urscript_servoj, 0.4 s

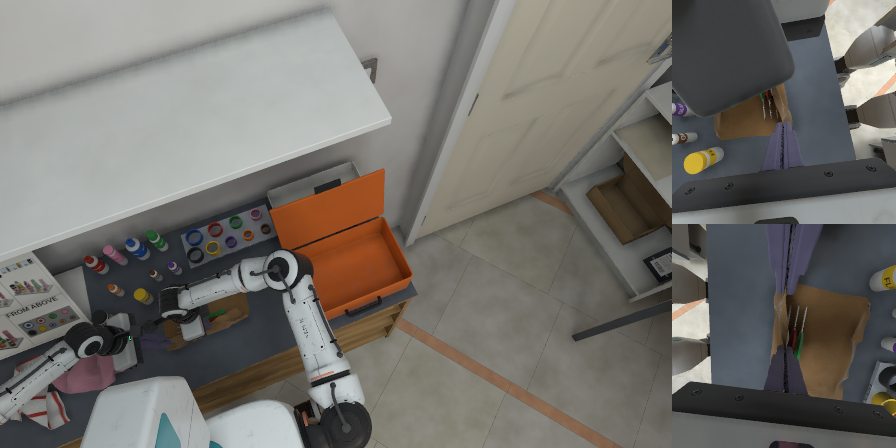R joints 94 4 -115 86 97 -66 -10, 429 22 30, -1 0 -100, 100 -1 -1, 3. L joints 87 50 -106 110 94 -57 -35, 418 134 53, -1 -35 -94, -100 1 1, 2. Torso joints 352. Base. Camera 63 -234 1281, 38 -15 -91, -38 -93 -1
servoj([1.6411, 0.0662, -2.0064, 1.4925, 1.6889, -1.1527, -0.1716]) # right
rq_move(249) # right
servoj([1.5265, 0.8686, -1.8469, 1.9137, 1.6469, -0.9914, -0.6029]) # left
rq_move(251) # left
set_torso([0.352])
set_base([0.000, 0.000, 0.0000])

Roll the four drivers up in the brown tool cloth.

servoj([1.6405, 0.0660, -2.0056, 1.4911, 1.6888, -1.1536, -0.1727]) # right
rq_move(255) # right
servoj([1.5265, 0.8684, -1.8468, 1.9132, 1.6477, -0.9922, -0.6033]) # left
rq_move(249) # left
